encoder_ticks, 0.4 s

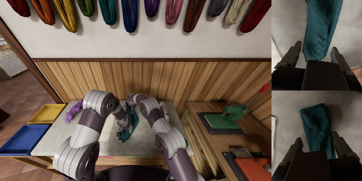R joints -24 59 8 59 -2 33 3, 636 58 922, 31 13 -94, 39 -92 0, 80. L joints -17 23 25 112 6 11 -16, 423 78 919, 13 -7 -99, -46 -89 0, 80. Torso joints 736. Base. Camera 51 1 1625, 77 0 -63, 0 -100 0
1775,2723,2135,2721,2027,2426,2077,80,1854,2311,2329,3320,2113,2174,1865,80,736,0,0,2048

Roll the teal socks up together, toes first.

1796,2579,2201,2890,2020,2376,2126,80,1917,2271,2327,3353,2112,2209,1804,80,736,0,0,2048
